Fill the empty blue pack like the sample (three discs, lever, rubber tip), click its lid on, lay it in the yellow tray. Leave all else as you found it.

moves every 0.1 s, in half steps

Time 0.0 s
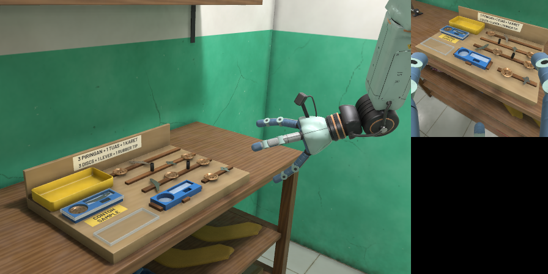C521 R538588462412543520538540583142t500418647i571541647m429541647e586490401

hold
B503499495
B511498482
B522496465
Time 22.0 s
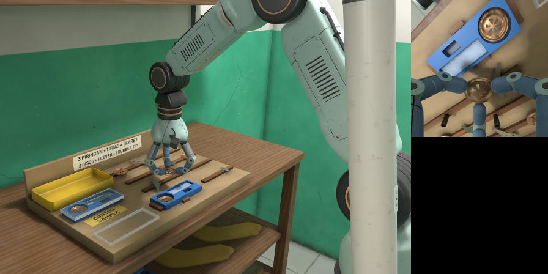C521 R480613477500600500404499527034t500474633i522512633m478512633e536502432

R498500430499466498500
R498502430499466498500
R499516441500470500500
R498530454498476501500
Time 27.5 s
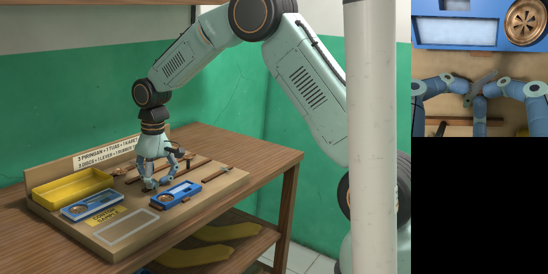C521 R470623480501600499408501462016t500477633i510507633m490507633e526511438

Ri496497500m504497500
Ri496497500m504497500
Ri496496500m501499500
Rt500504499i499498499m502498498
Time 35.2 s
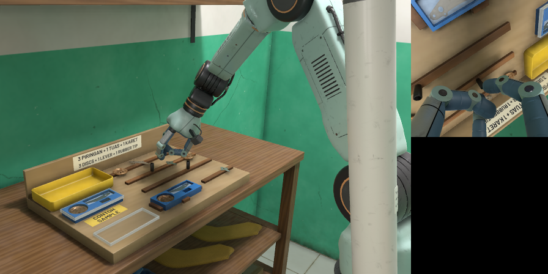C521 R475610496449586499414450507010t500512613i512507640m488506640e544502439

R486502531508476521500t500505496i501501502m499501502
R489502527507480519500t500505496
R491512519505484515500t500505495i502501502m499501502
R494520511502490510500t500505495i502501502m499501502
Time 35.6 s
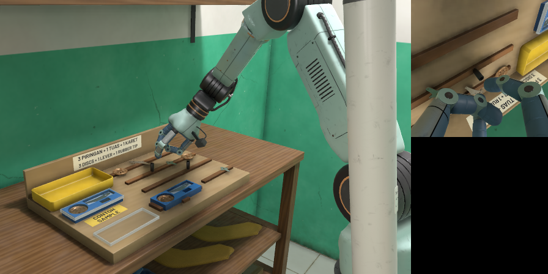C521 R472611501439579494421439493017t500519608i514508642m487508642e543506445

R498514505502496504500t500505495m498501502
Rt500505496i502501502m498501502
Rt500505497i502501502m498501502
Rt500505497m498501502
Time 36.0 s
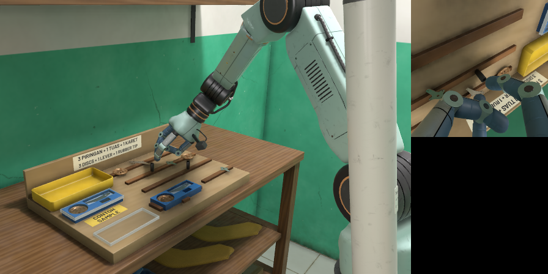C521 R472612502439579494421439492025t500525603i516509645m484509644e542507447

Rt500504498i502501502m498501502
Rt500503500i502501502m498501502
hold
R499500498
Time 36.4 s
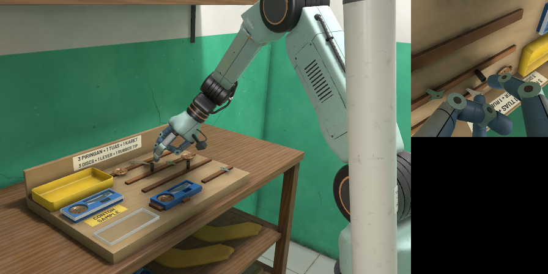C521 R472612502439579494421439492031t500529603i518510647m482510647e542507447

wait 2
Rt500500499
Rt500499500
R496506500
R488514497
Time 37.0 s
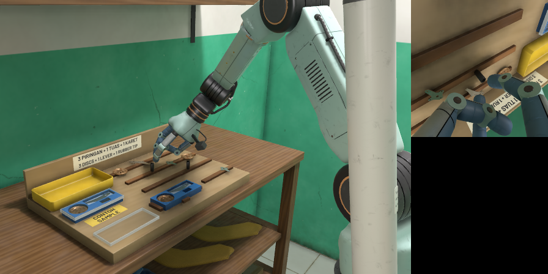C521 R471613501439579494421439492030t500528602i518511647m482510647e542507447

R483522497
R486526498
R493526499
R497520499t500500499
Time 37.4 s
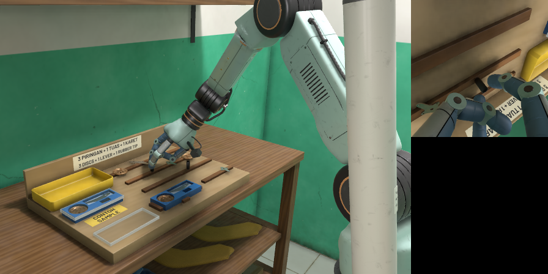C521 R469618501439579494421439492030t500528603i518510647m482510647e539510449

R500512500
R500504500t500501500
hold
hold
Ri497498500m503498500
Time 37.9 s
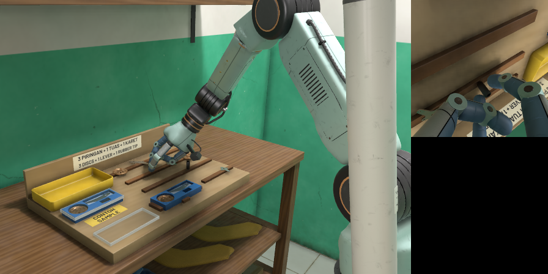C521 R469619501439579494421439492031t500529602i518510647m482510647e539511450

hold
hold
Ri497498500m503498500
Ri497498500m503498500
Ri497498500m503498500
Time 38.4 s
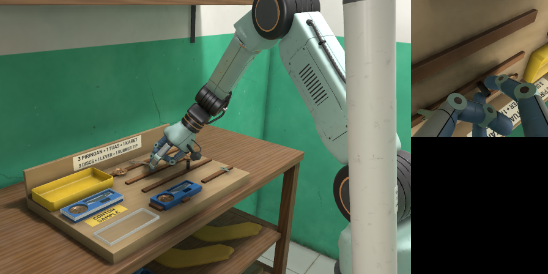C521 R469619501439579494421439492025t500529602i514508647m486508647e539511450

Ri497498500m503498500
Ri497498500m503498500
Ri497499500m503498500
Ri497499500m503499500
Ri496499500m504499500
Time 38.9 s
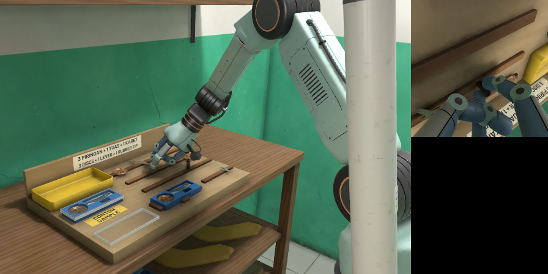C521 R469619501439579494421439492021t500529602i512506648m488506648e539511450

Rm504500500
R500498500t500499500i496500500
R500480500i494499499m506499499
R499460498501498497500i493498497m507499497
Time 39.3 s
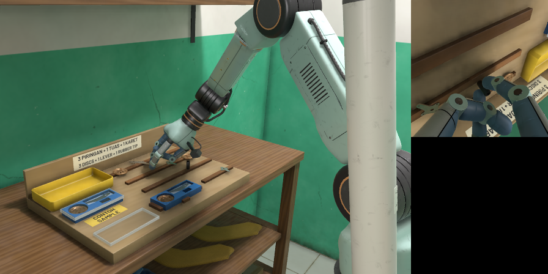C521 R469616501439579494421439492020t500528602i511506649m489506649e539510449

R506452489507494488500
R510454480513490476500
R514472474514486469500t500500498i495498497m505497497
R514490474517484466500i492497496m507496496
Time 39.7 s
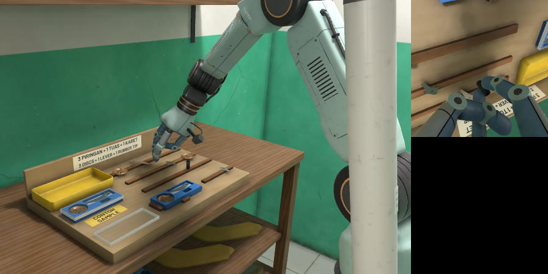C521 R472609496455589498413455480019t500528601i511505648m489505648e541504441

R516498473519484465500i492498496
R516498473519486465500t500499499i491500496m509499496
R516498473519486465500i490501496m510501496
R515500471518484463500
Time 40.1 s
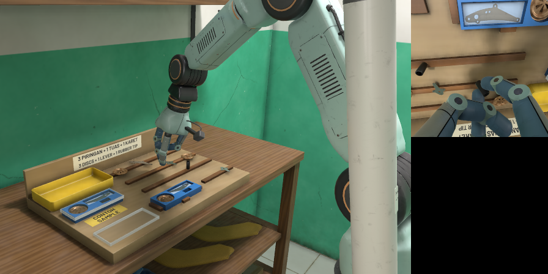C521 R476609490479598508408483465017t500527600i511505648m489504648e540501434

R515500471518484463500
R516500473519484465500
R518500472519484465500
R517502470519486465500
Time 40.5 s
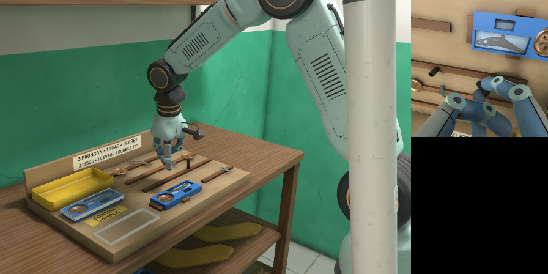C521 R480609485504598521412513454018t500527600i510506648m489505648e538500430

R517502470520486462500
R517502470518484463500
R518502472519484465500
R520502471519486465500
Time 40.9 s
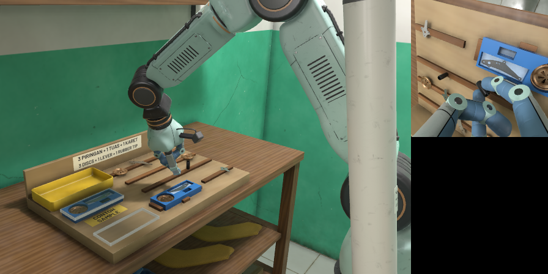C521 R485609479526589536425542449018t500527600i510506648m489505648e533502426

R517502470519486465500
R517502470518484463500
R517502470518484463500
R516504473517486466500
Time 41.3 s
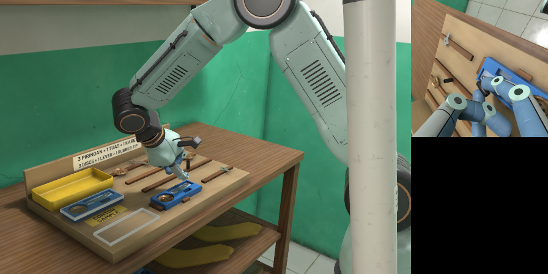C521 R489609473543574552446567449018t500527600i510506648m489505648e526505423

R515512475517488470500
R514520478515490475500
R509526487508494485500
R505528496501498493500
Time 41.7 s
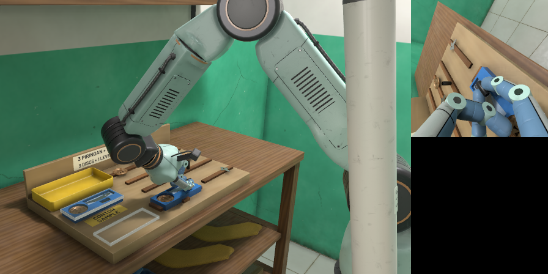C521 R492613469550562561461579452018t500527600i510506648m489505648e519509421

R502518499
R500506500500500500500
hold
hold
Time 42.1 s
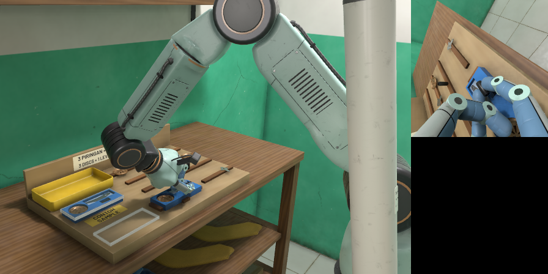C521 R492615469550562561461579452018t500527600i510506648m489505648e517511421

R499502498502500499500
R498506496504500498500
R498506496503498496500
R499504498503498496500
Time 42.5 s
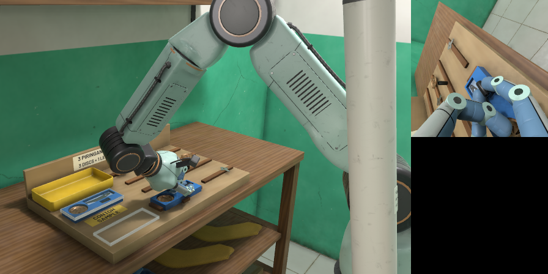C521 R492615469550559563463580454018t500527600i510506648m489505648e516512421

hold
hold
hold
Rt500500498i503502500m497502500
hold
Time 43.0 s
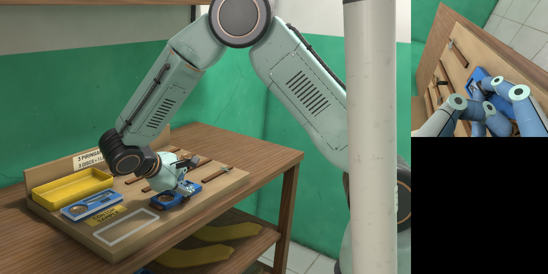C521 R492616469551559563463581454018t500527600i511506648m489505648e515512421

Ri503502500m497502500
Rt500500499i503502500m497502500
Ri503502500m497502500
hold
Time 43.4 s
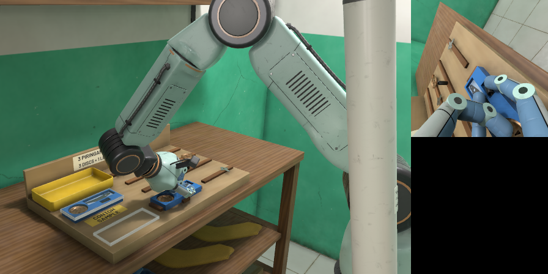C521 R492616469551559563463581454024t500527597i515508648m485508648e515512421

Rt500500501i502501499m498502499
Rm499501499
Rt500501502
Rt500501502
Rt500501503
Rt500501503
R500498500
R500488500
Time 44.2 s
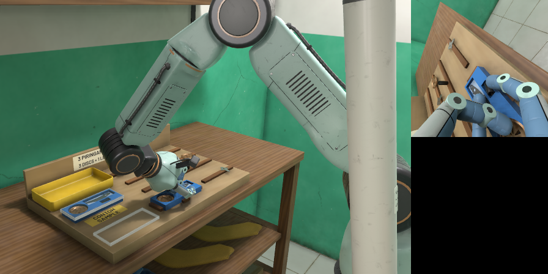C521 R492615469551559563463581454028t500529602i517509647m483509647e515512421

R503480496
R508482485
R513490476t500500499
R509502482t500499500
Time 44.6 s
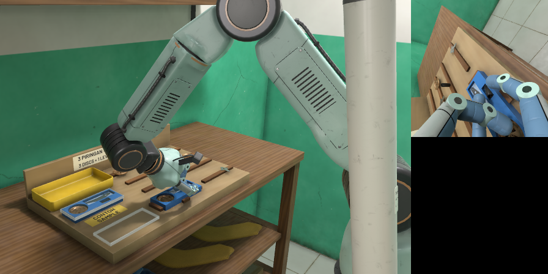C521 R494612465550559563463581454028t500529602i517509647m483509647e518509419

R504508494
R500508500t500500501
R501508502
R501506502
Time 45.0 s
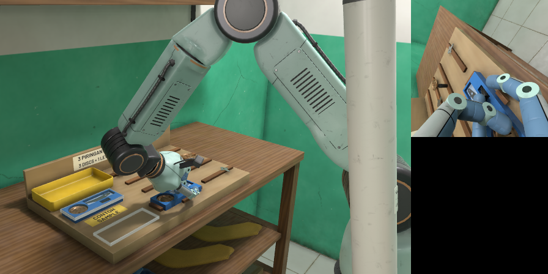C521 R494614465551559563463581454028t500528603i517509647m483509647e517510419

R501504502t500500499
R501504502
R500504500
R499504498
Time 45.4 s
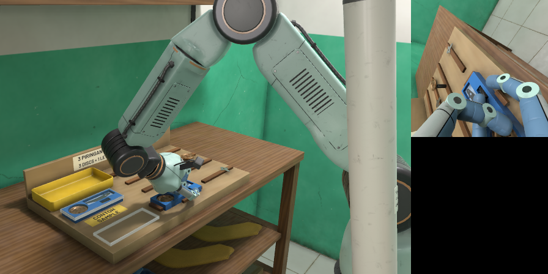C521 R494615465551559563463581454028t500528602i517509647m483509647e517511419

R499506498
R497508499
hold
R499492498
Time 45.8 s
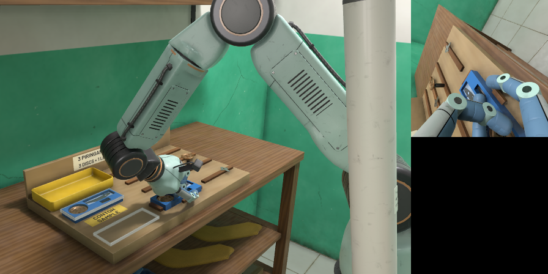C521 R494616465551559563463581454028t500528602i517509647m483509647e516511419

R501482497
hold
R500496500
hold
hold
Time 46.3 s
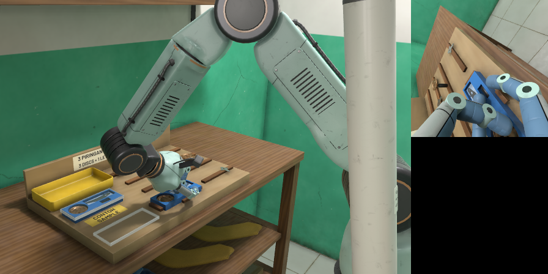C521 R494613465551559563463581454028t500528602i517509647m483509647e517510419

R494480496500506504500t500489515i489494488m511494488
R488464493500514509500t500463528i499500486m501500486
R479472483497524517500t500447528i511507488m488507488
R471488476498534525500t500453520i526515506m474515506
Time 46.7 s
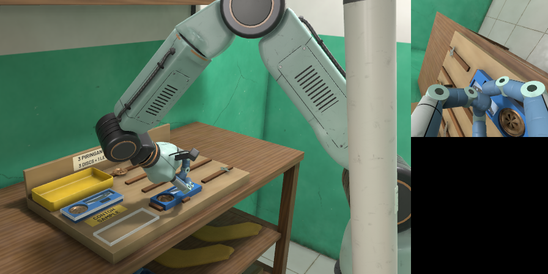C521 R491608463552563557453577458007t500497628i514508634m486508634e520508418

R466498474498540529500t500459518i529517512m471517512
R466498474497542530500t500468514i521512510m479512510
R466498474497542530500i514508505m486508505
R468498473496542529500
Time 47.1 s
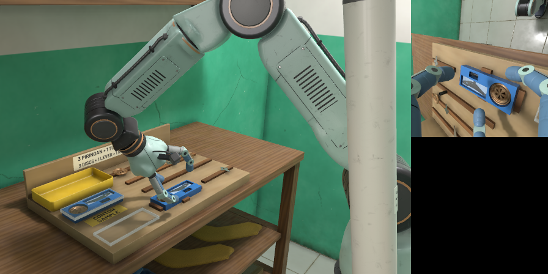C521 R484608456552576540426563475081t500451646i542525646m458524646e519508419

R468500473496542529500t500497500i504502501
R468498473497540530500
R468498473497540530500
R468498473497540530500t500498500
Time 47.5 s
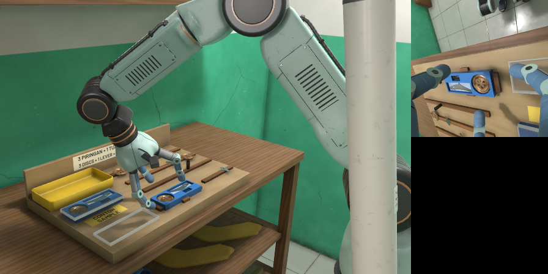C521 R476608449543587522410544500088t500449646i546526647m454526647e521507420

R468498473497540530500
R468498473497542530500t500499500
R469500472497540530500
R468500473497540530500
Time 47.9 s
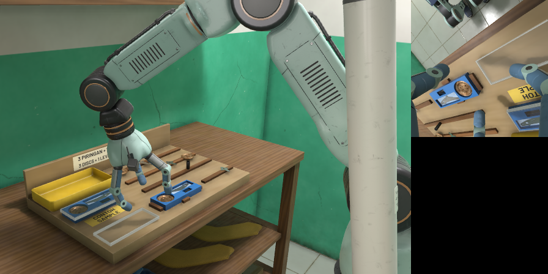C521 R469608443527596509407524528089t500447647i546527647m454526647e525505420

R469498471497542530500
R469500471497540530500
R472504473497536526500
R474510477498532523500
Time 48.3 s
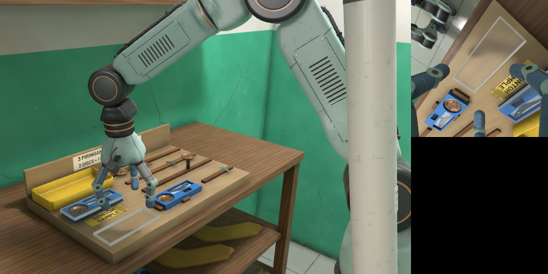C521 R461609437508600502417506555089t500447646i546527647m454526647e529502419

R484522485499520516500
R493530494500510509500
R499522498
hold
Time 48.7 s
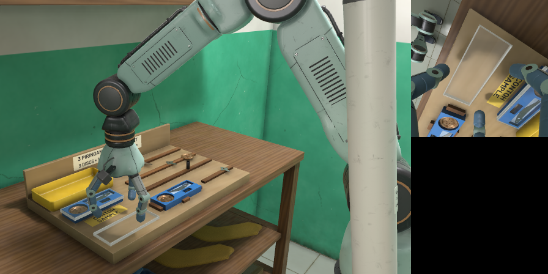C521 R459614435500600501423500563089t500447646i546527647m454526647e529502419

hold
hold
R500512500497500499500
R499524498
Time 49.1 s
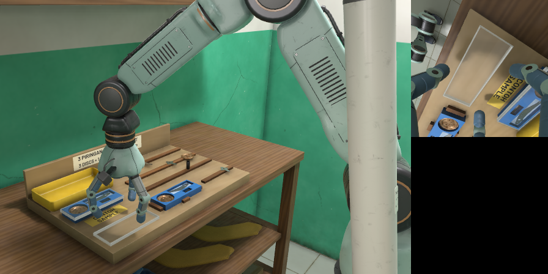C521 R459615434500600500422500563089t500447646i546527647m454526647e528502419

R499528498
R499528498
R500522500
R501514502
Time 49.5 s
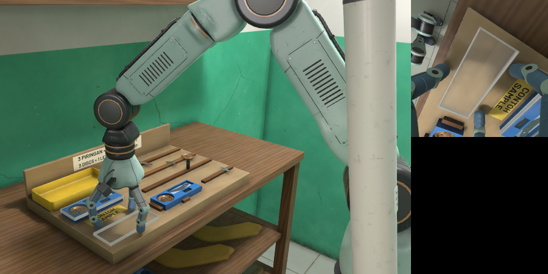C521 R459620434501600500422501563089t500447646i546527647m454526647e525504420

R500508500
hold
hold
hold
Rt500510500
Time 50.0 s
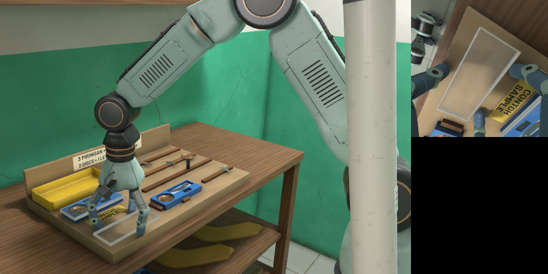C521 R459621434500600500422500563089t500447647i545527647m454526647e525504420

hold
Rt500509500
Rt500508500
Rt500509500
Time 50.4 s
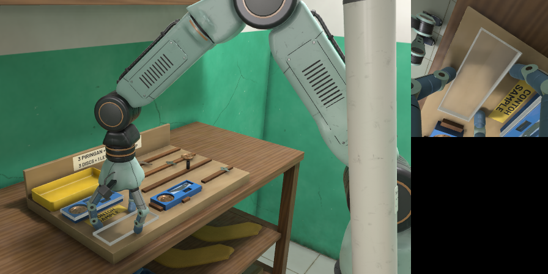C521 R459621434501600500422500563083t500457647i545527647m454527647e525504420

hold
Rm500498500
Rt500505499i500498500m500497500
Rt500504499i500497500
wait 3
R500502500501500502500
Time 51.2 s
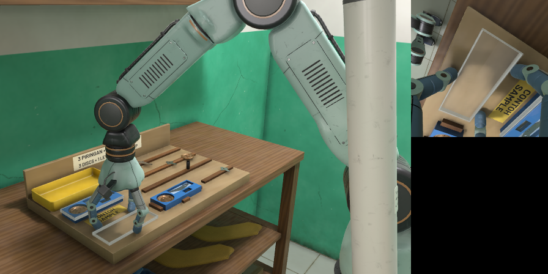C521 R459621434500600500422500563083t500459647i546528647m454528647e525505420

hold
R502502499501500502500
R500498500
R500480500
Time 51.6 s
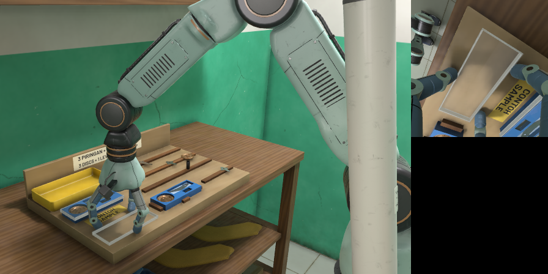C521 R459621434499600500422499563083t500459647i546528647m454528647e525504420

R504458505
R524452528503500501500
R543462555
R555478571504500503500
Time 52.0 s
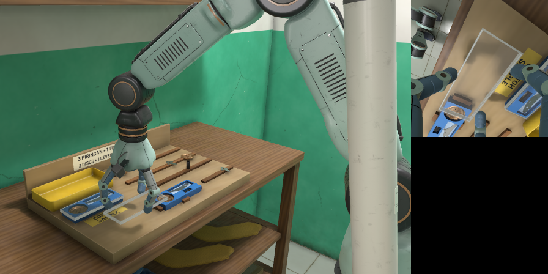C521 R465612442498600502422497563083t500459647i546528647m454528647e533500420

R561492578505500502500
R564500580507500501500
R563500579505500502500
R558502572505500502500
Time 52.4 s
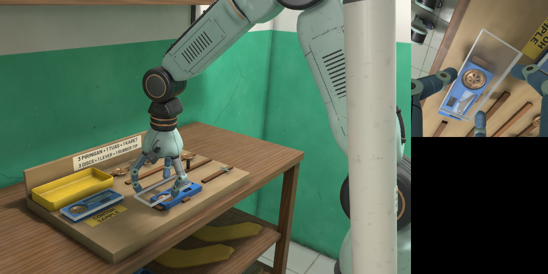C521 R479611460496600505422493563083t500459647i546528647m454528647e541496422

R549506561
R531516538
R515522517502500499500
R505516506
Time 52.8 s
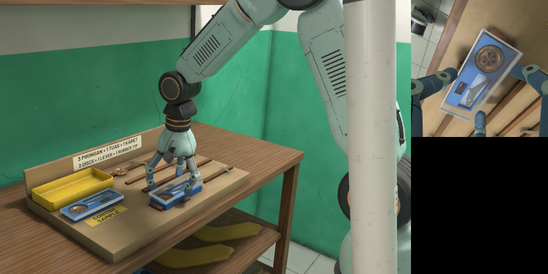C521 R485615467496600507422492563083t500459647i546528647m454528647e542497425

hold
hold
hold
R498504501499502498500
R498508501496502497500
